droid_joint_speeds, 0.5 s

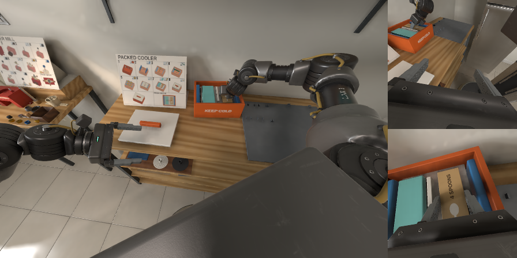R joints 89 58 -104 98 -52 -41 -35, 641 -480 99, 63 -29 -72, -42 -91 0, 56. L joints 52 37 -38 126 -67 14 -117, 400 50 225, -14 -89 -43, -97 21 -13, 110. Torso joints 748. Base. Camera 118 -30 596, 56 -25 -79, -41 -91 0

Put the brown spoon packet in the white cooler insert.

[0.00, 0.00, 0.00, -0.02, 0.01, 0.01, -0.01, 0.40, 0.00, 0.00, 0.00, 0.00, 0.00, 0.00, 0.00, 0.00, 0.000, 0.000, 0.000, 0.000]
